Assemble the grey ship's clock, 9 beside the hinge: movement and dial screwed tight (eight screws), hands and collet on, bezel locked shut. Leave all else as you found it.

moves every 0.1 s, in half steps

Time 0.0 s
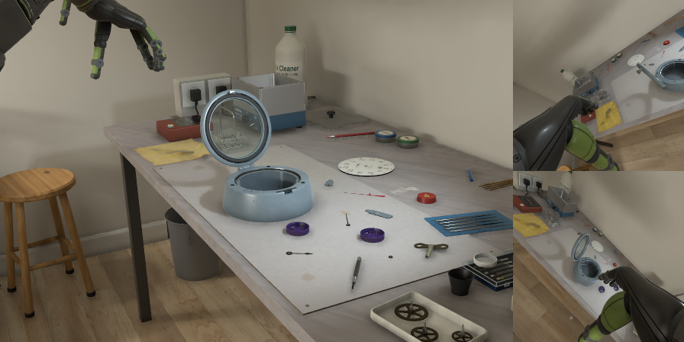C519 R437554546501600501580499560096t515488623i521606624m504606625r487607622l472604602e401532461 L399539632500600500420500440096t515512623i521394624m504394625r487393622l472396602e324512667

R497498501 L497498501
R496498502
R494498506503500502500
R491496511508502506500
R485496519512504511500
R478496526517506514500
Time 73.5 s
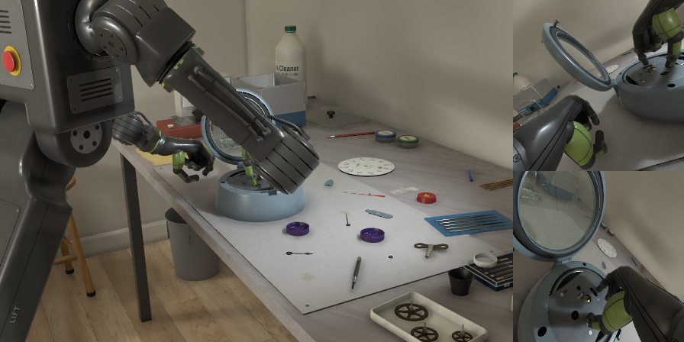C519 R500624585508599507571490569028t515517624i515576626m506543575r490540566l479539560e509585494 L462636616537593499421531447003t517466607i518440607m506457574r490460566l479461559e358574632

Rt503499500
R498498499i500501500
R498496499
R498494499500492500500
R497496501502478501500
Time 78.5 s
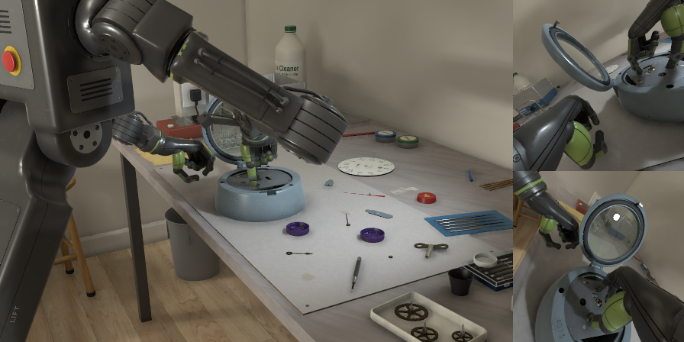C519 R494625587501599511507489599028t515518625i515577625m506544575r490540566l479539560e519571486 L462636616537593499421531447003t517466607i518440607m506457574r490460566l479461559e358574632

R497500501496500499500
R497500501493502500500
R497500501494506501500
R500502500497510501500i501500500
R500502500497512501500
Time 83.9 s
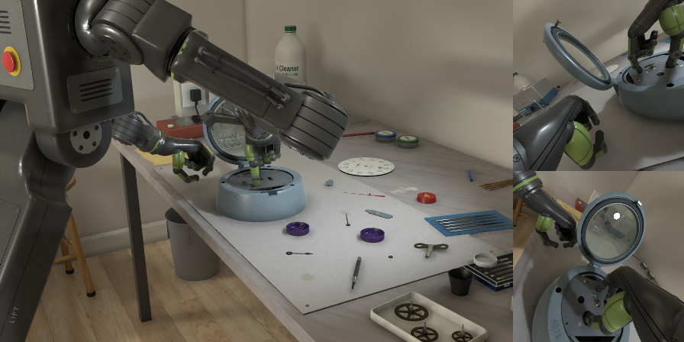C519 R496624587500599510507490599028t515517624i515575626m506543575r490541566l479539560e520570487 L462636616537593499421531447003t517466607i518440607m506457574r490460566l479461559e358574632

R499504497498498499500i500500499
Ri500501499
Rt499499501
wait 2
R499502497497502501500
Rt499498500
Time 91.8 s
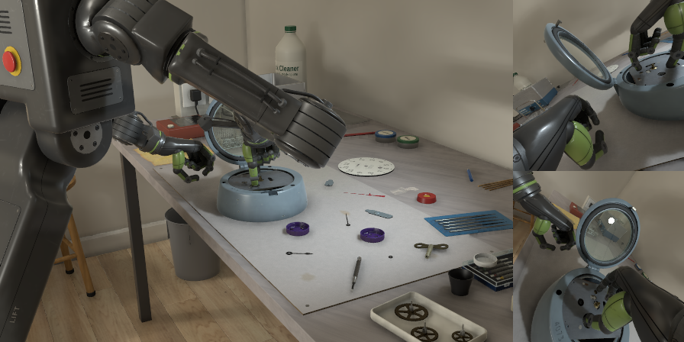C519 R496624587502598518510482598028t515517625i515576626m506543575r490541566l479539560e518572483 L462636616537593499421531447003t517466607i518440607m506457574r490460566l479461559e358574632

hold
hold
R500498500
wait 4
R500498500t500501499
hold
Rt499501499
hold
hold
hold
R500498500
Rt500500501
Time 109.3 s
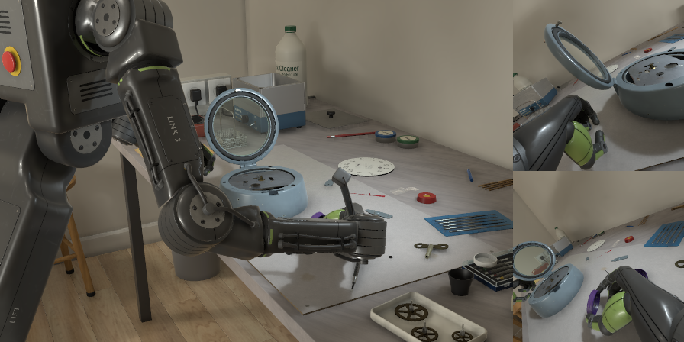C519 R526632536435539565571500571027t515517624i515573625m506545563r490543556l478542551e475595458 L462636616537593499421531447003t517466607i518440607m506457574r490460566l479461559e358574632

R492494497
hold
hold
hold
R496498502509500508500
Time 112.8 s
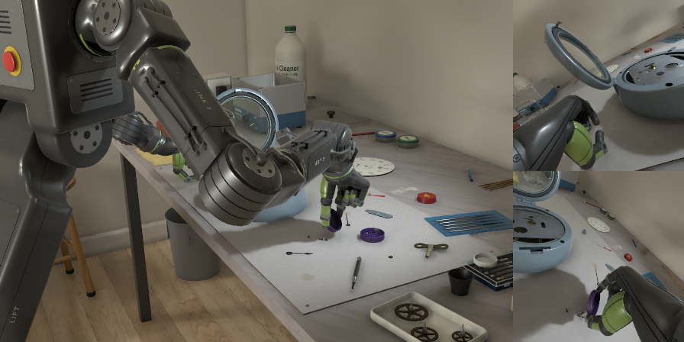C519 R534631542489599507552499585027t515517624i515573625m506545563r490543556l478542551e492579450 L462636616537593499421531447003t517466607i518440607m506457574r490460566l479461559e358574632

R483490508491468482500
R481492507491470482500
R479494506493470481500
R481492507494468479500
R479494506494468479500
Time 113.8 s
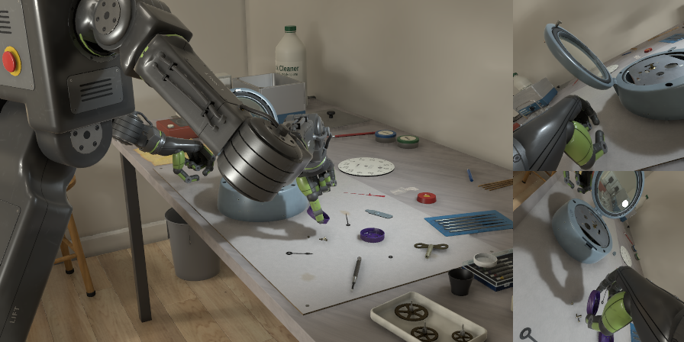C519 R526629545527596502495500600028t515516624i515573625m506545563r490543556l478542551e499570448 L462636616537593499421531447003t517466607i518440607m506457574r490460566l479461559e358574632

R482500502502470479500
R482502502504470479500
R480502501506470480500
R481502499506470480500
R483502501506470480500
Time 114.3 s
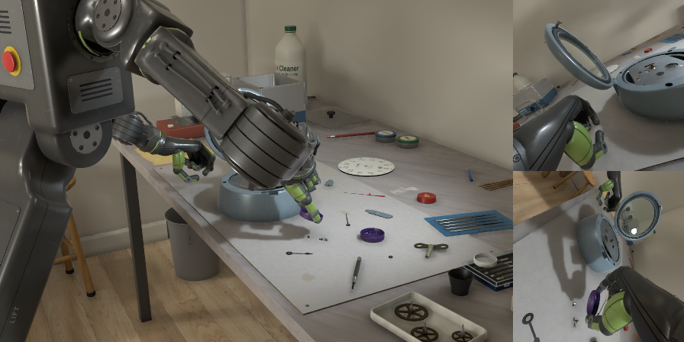C519 R522630546543589516467499594028t515516624i515573625m506545563r490543556l478542551e500564445 L462636616537593499421531447003t517466607i518440607m506457574r490460566l479461559e358574632

R483504501509468479500
R484506499511468481500
R484506499511470481500
R486506500511470483500
R484506502513470484500
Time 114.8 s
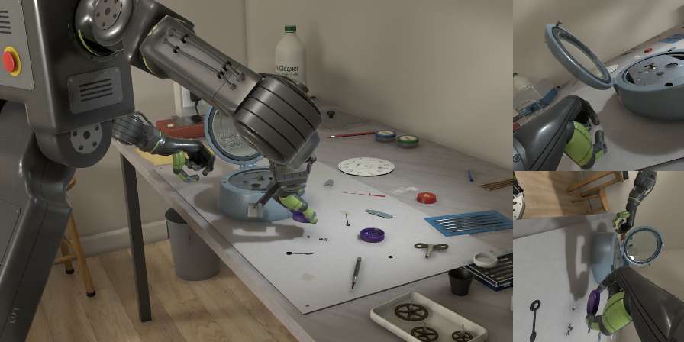C519 R518631547550578538440499580028t515516624i515573625m506545563r490543556l478542551e505556445 L462636616537593499421531447003t517466607i518440607m506457574r490460566l479461559e358574632

R486506500514470483500
R486508500513470484500
R491514499509478489500
R496518499506488494500
R494522498
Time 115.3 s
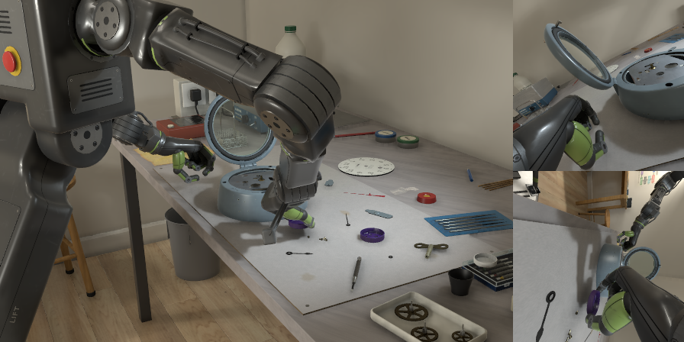C519 R516635547549568554426499567028t515516624i515573625m506545563r490543556l478542551e512550450 L462636616537593499421531447003t517466607i518440607m506457574r490460566l479461559e358574632

R496522499
R496514499
hold
R497498501
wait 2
R498500499
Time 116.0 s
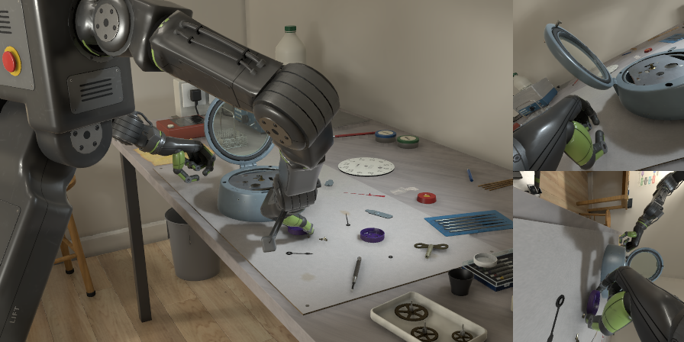C519 R516638547549568554426499567028t515516624i515573625m506545563r490543556l478542551e511553451 L462636616537593499421531447003t517466607i518440607m506457574r490460566l479461559e358574632

hold
R497502501
R497502501
R497502501
R497502501
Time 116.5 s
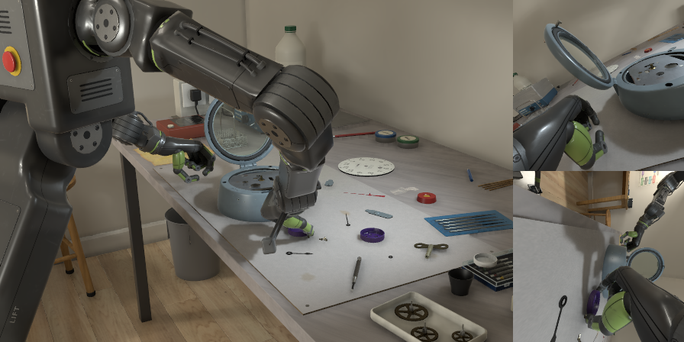C519 R516639547549568554426499567028t515516624i515573625m506545563r490543556l478542551e511554451 L462636616537593499421531447003t517466607i518440607m506457574r490460566l479461559e358574632

hold
R498496499
hold
Rt502512499
hold
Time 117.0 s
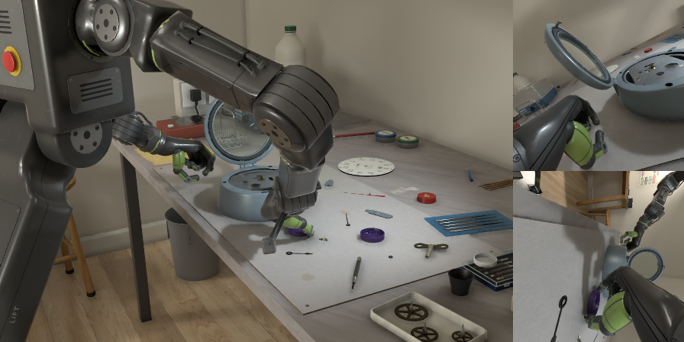C519 R516639547549569554426499567028t515516624i515573625m506545563r490543556l478542551e511554451 L462636616537593499421531447003t517466607i518440607m506457574r490460566l479461559e358574632

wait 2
Rt501506499i501494499
Rt500501500i500499500
Rt500498500i500502500
Rt500496500i500504500
Rt500491500i500510500m500499502r500499502l500499501
Rt500493500i500509500m500499506r500498503l500498504
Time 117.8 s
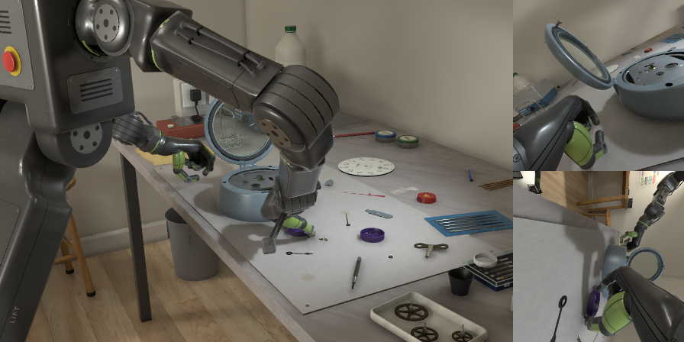C519 R516639547549568554426499567035t515512625i515579625m506544563r490543557l478542551e511554451 L462636616537593499421531447003t517466607i518440607m506457574r490460566l479461559e358574632

Rt500497500r501497504l501497504
Rm500500506r500499506l501499505
Rm500500506
Rt500501500r500500504l501500503
Rr500500502l500500502
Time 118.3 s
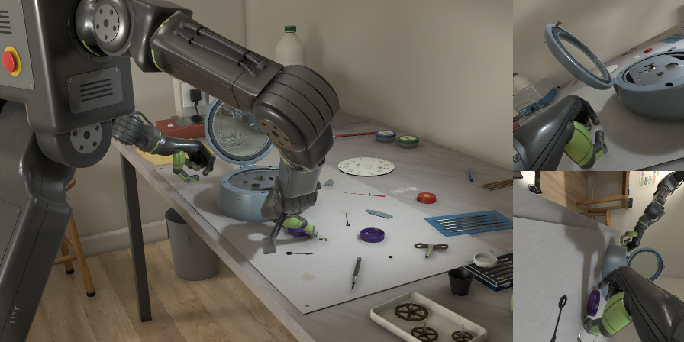C519 R516639547549568554426499567041t515509625i515585625m506543573r490541564l479539557e511554451 L462636616537593499421531447003t517466607i518440607m506457574r490460566l479461559e358574632

Rr500500502l500500502
hold
hold
R496496502
R491494506
R487496508
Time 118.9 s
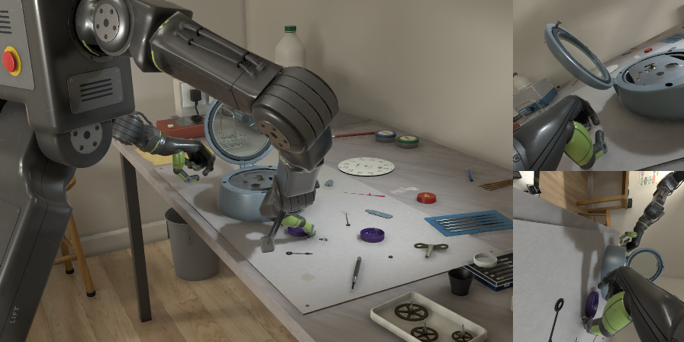C519 R515638548549569554426499567040t515509625i515585625m506543574r490541566l478539559e511554451 L462636616537593499421531447003t517466607i518440607m506457574r490460566l479461559e358574632

R489498509
R488498511
R488496511
R486498510
R489496509
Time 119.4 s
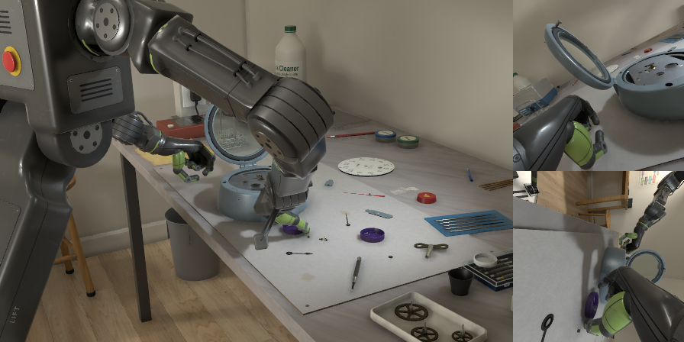C519 R512638551549568554426499567040t515509625i515585625m506543574r490541566l478539559e509558451 L462636616537593499421531447003t517466607i518440607m506457574r490460566l479461559e358574632

R492494504
R498488499
R505474496493504507500
R511462495486510514500
R511456495481512518500
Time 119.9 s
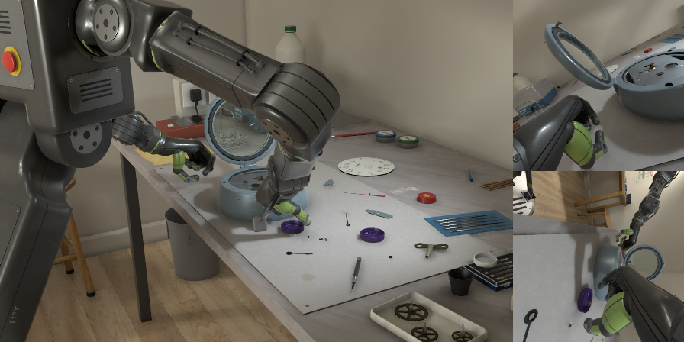C519 R513633550546575547429499571040t515509625i515585625m506543574r490541566l478539559e512553451 L462636616537593499421531447003t517466607i518440607m506457574r490460566l479461559e358574632

R508460496479512520500
R505474496487508513500
R499488497495504504500
hold
R498498499500500500500
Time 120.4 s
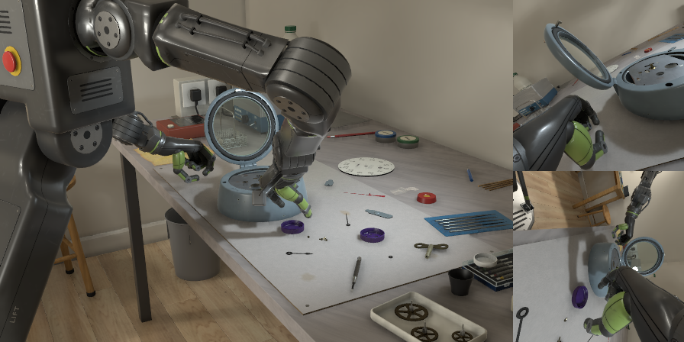C519 R514629549542582538433500574040t515509625i515585625m506543574r490541566l478539559e515545453 L462636616537593499421531447003t517466607i518440607m506457574r490460566l479461559e358574632

hold
hold
R507496497494510508500
R518494495491520518500
R523492494491524521500
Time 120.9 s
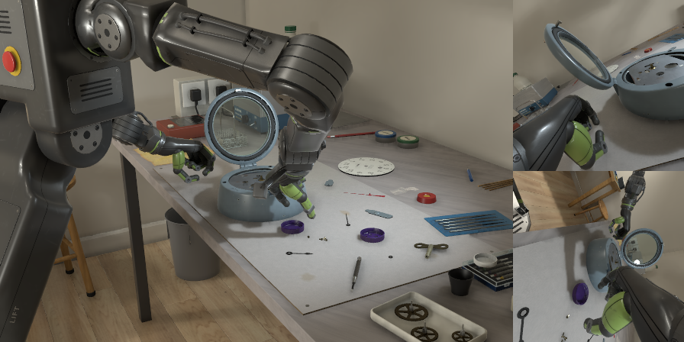C519 R517628548538587531441497580040t515509625i515585625m506543574r490541566l478539559e516544453 L462636616537593499421531447003t517466607i518440607m506457574r490460566l479461559e358574632

R522492493491524521500
R522492493491524521500
R523492494491524521500
R523492494491522521500
R524492492491524521500
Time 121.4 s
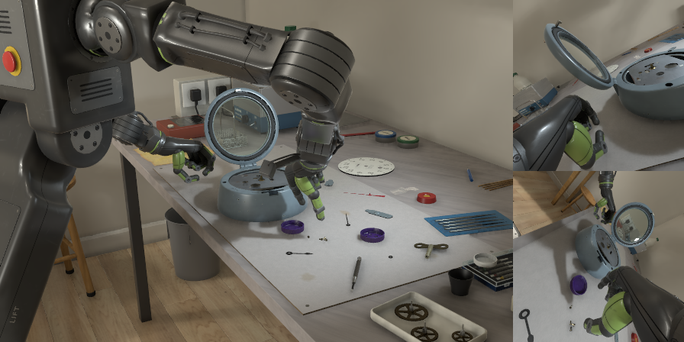C519 R523627546524596516461495592040t515509625i515585625m506543574r490541566l478539559e517542454 L462636616537593499421531447003t517466607i518440607m506457574r490460566l479461559e358574632

R524492492491524521500
R523492494491524521500
R523492494491522521500
R523494491489522519500
R523494491489524519500
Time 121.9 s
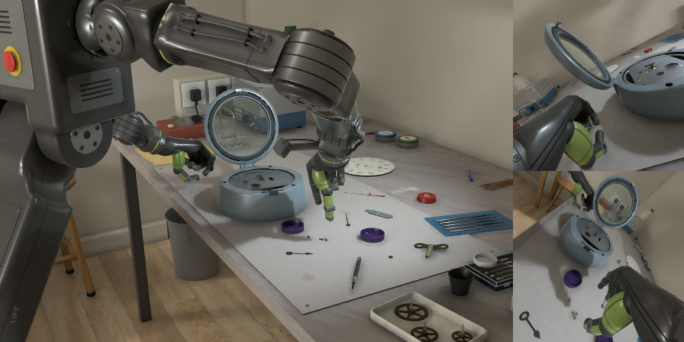C519 R530626543507600504483498599040t515509625i515585625m506543574r490541566l478539559e517542454 L462636616537593499421531447003t517466607i518440607m506457574r490460566l479461559e358574632

R521494494492522519500
R512494496495514511500
hold
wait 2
Rt500499500i500501500
Rt500495501i500506501
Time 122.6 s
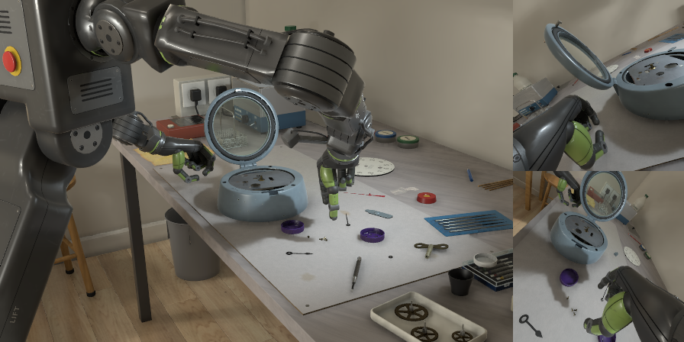C519 R532626543500600500492500600040t515509625i515585625m506543574r490541566l478539559e517543455 L462636616537593499421531447003t517466607i518440607m506457574r490460566l479461559e358574632

Rt500488500i500514500
Rt500483499i500517499
Rt501485498i501513498
hold
hold
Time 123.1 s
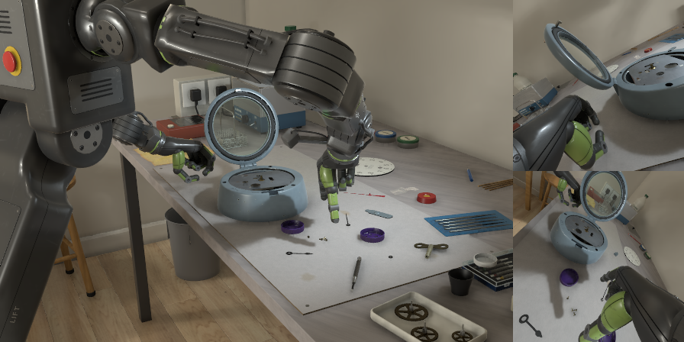C519 R532626543500600500492500600071t515489623i516605624m506543574r490541566l478539559e517543455 L462636616537593499421531447003t517466607i518440607m506457574r490460566l479461559e358574632

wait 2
Rt499511501i499489501
hold
Rt500512500i500487499
Rt500510495i500487489
Rt500511489i501486483
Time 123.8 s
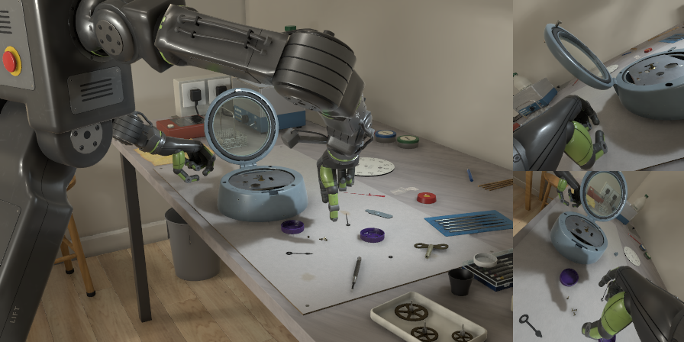C519 R532626543500600500492500600046t515504623i515586622m506543574r490541566l478539559e517543455 L462636616537593499421531447003t517466607i518440607m506457574r490460566l479461559e358574632

Rt501512484i501490486
Rt501510487i501491493
Rt501512492i501490498
Rt501510497i502488499
Rt501511499i501488500
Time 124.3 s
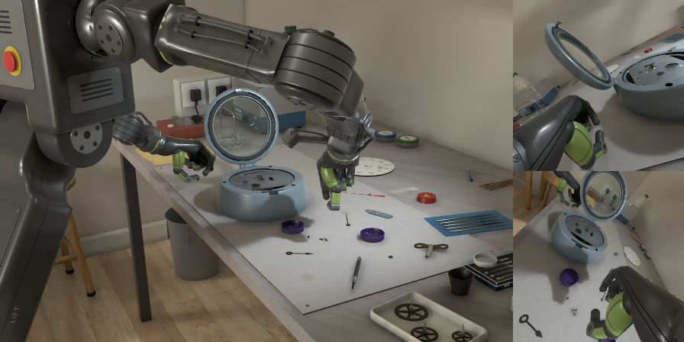C519 R532626543500600500492500600018t517523606i517568608m506543574r490541566l478539559e517543455 L462636616537593499421531447003t517466607i518440607m506457574r490460566l479461559e358574632

Ri501495500
Ri500496500
Rt500505500
Rt500497500i501496499
Rt501505497i502489495m500500498r500500498l501500498
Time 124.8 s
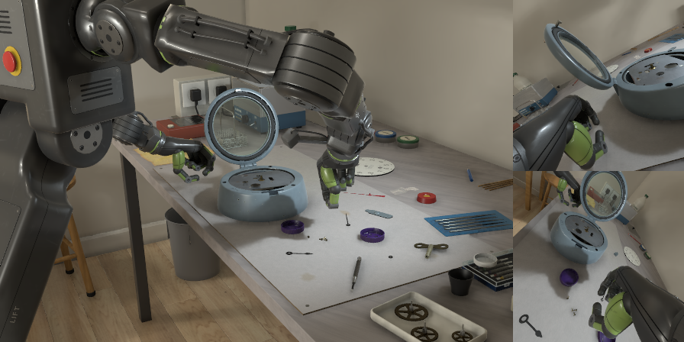C519 R532626543500600500492500600006t517531606i518560608m506543574r490541566l478539559e517543455 L462636616537593499421531447003t517466607i518440607m506457574r490460566l479461559e358574632

Rt500503500i500499500m500500501r500499500l501500500
Rt500503501i499503502m500500501r500500501
Rt500501501r500500501
hold
hold
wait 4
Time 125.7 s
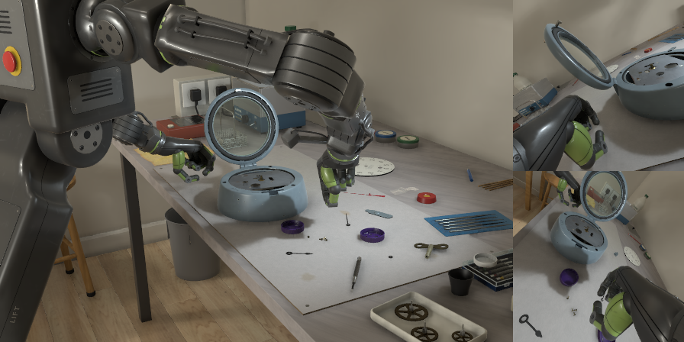C519 R532626543500600500492500600002t518535606i518560608m506543574r490540566l479539559e517543455 L462636616537593499421531447003t517466607i518440607m506457574r490460566l479461559e358574632

R494502498502516504500
R489506498504530505500
R488508497504536505500
R488508497503536507500
R488508497503538507500
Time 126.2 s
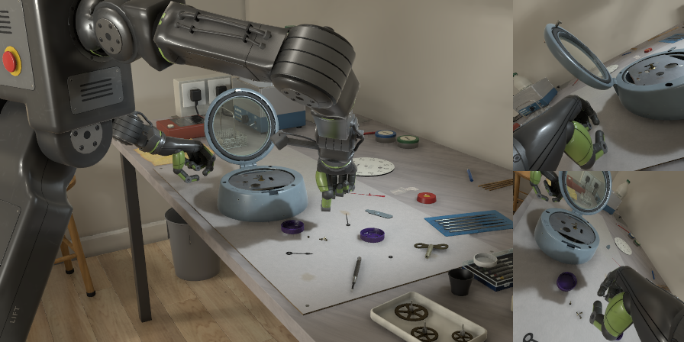C519 R530628542496600503516497599002t518535606i518560608m506543574r490540566l479539559e517541454 L462636616537593499421531447003t517466607i518440607m506457574r490460566l479461559e358574632

R488508497503538507500
R488506497504536505500
R488506497504538505500
R487506498506538506500
R488506499506538506500
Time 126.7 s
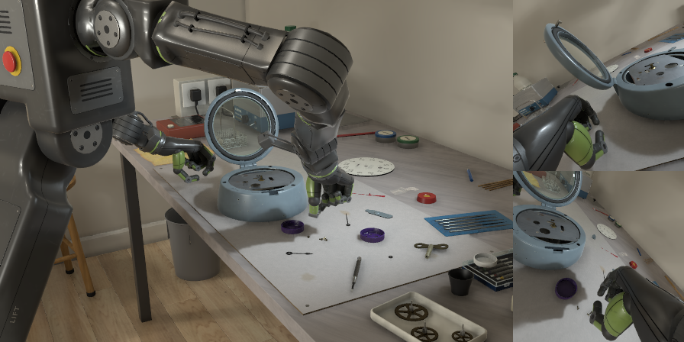C519 R527630542492599509549496587002t518535606i518560608m506543574r490540566l479539559e516542452 L462636616537593499421531447003t517466607i518440607m506457574r490460566l479461559e358574632

R489506498504538505500
R488506497504536505500
R486508496507536504500
R485508497507538504500e481538489
R487508498505538503500e476546489
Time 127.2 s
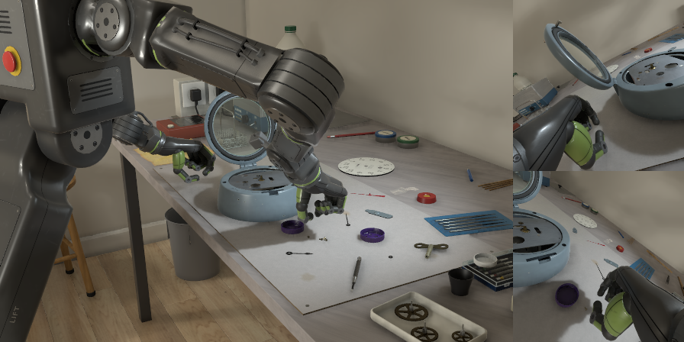C519 R524633541492598518576495564002t518535606i518560608m506543574r490540566l479539559e512550450 L462636616537593499421531447003t517466607i518440607m506457574r490460566l479461559e358574632

R488508497505536503500
R486508496506536502500
R485506497506536502500
R485508497505536503500
R487508498505536503500
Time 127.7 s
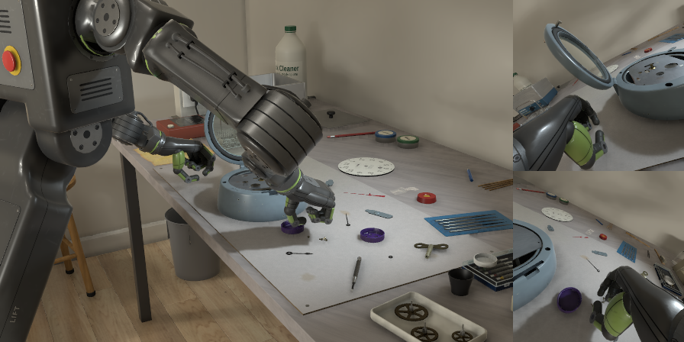C519 R521635541496597525594495534002t518535606i518560608m506543574r490540566l479539559e505562449 L462636616537593499421531447003t517466607i518440607m506457574r490460566l479461559e358574632

R487510498505536503500
R489512498506534502500
R498520496504526501500
R505526496502514501500
R504516498502506501500
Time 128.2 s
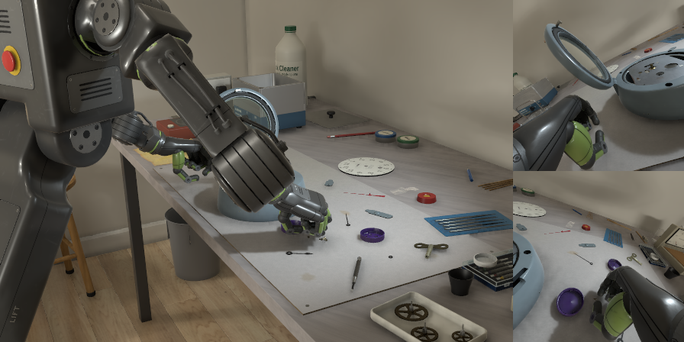C519 R521640540501595530600496509002t518535606i518560608m506543574r490540566l479539559e496575450 L462636616537593499421531447003t517466607i518440607m506457574r490460566l479461559e358574632

R501504498
hold
hold
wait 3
R502502501500486500500
R506504502500476500500e527468496
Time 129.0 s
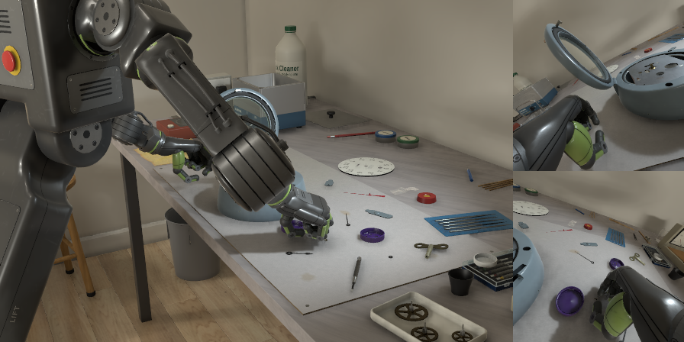C519 R521642540499595530599496514002t518535606i518560608m506543574r490540566l479539559e497574449 L462636616537593499421531447003t517466607i518440607m506457574r490460566l479461559e358574632

R504502501500482500500
R500498500
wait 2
R498498499
hold
R500500500
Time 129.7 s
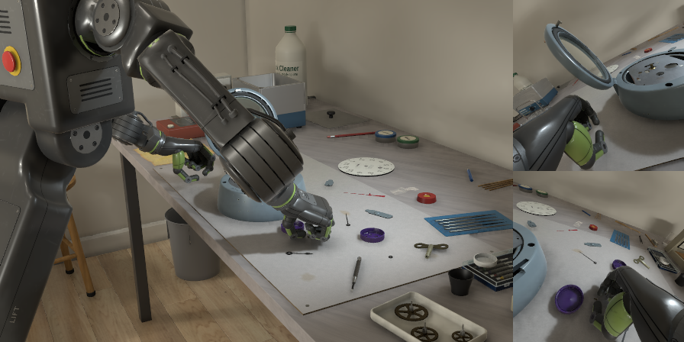C519 R522642540498595530598496520002t518535606i518560608m506543574r490540566l479539559e499570449 L462636616537593499421531447003t517466607i518440607m506457574r490460566l479461559e358574632

R499502502
R497502501
hold
R498500499
R498502499
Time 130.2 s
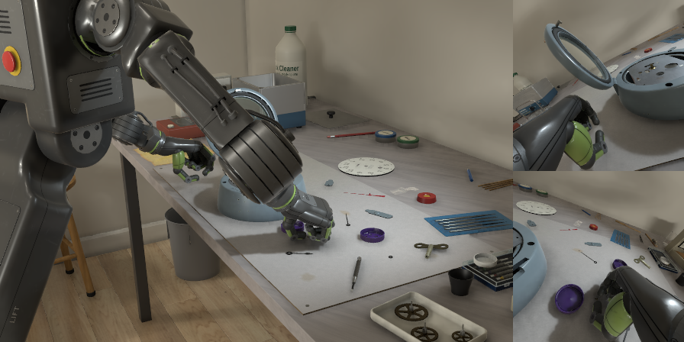C519 R522643540498595530598496520002t518535606i518560608m506543574r490540566l479539559e499571449 L462636616537593499421531447003t517466607i518440607m506457574r490460566l479461559e358574632

hold
R498502499
R498498499
Rt499500501
hold
R499498502
hold
hold
R498498499
Rt500499501
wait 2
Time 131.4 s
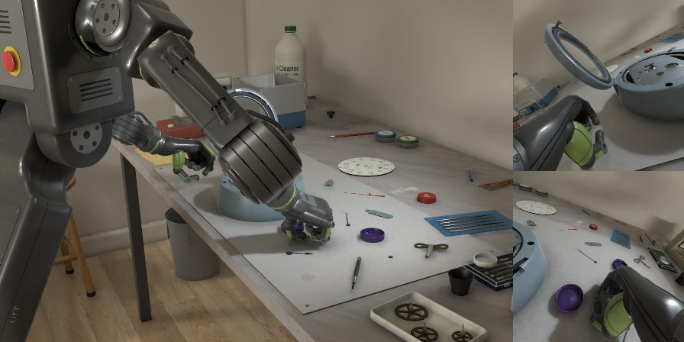C519 R522643540498595530598496520002t517535607i518560608m506543574r490540566l479539559e499571449 L462636616537593499421531447003t517466607i518440607m506457574r490460566l479461559e358574632

Rt500504500i500495500
hold
Ri501495500
Rt500502500i501495500
hold
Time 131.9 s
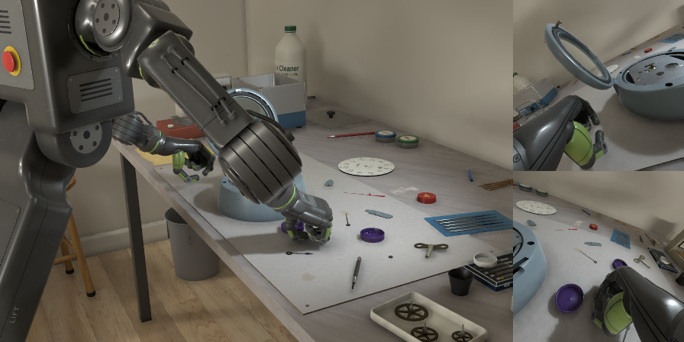C519 R522643540498595530598496520000t517539607i519553609m506543574r490540566l479539559e499571449 L462636616537593499421531447003t517466607i518440607m506457574r490460566l479461559e358574632

Rt500503500i500497499
Rt500500499
Rm500500499r500500499l500500499
Ri500499499m500500498r500500498
hold
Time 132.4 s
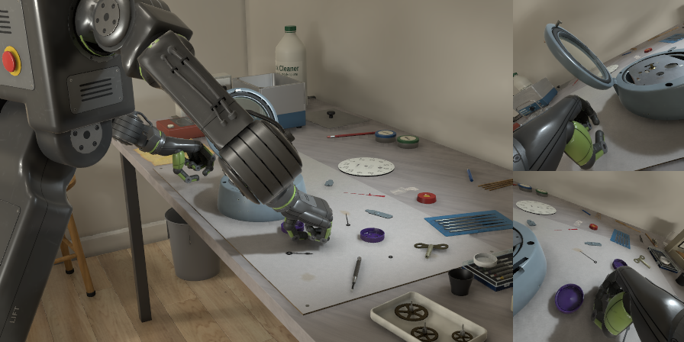C519 R522643540498595530598496520000t517538606i519552608m506543573r490540565l479539558e499571449 L462636616537593499421531447003t517466607i518440607m506457574r490460566l479461559e358574632

hold
hold
R497494501
R497490501i500499499m500500499r500500499l500500499
R500490500
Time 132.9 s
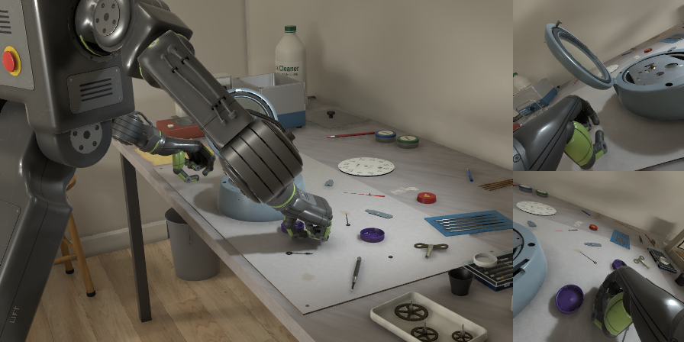C519 R522642540498595530598496520000t517538606i519552608m506543572r490540564l479539558e499571449 L462636616537593499421531447003t517466607i518440607m506457574r490460566l479461559e358574632

hold
hold
hold
R499480502494498501500
R501462506488496504500
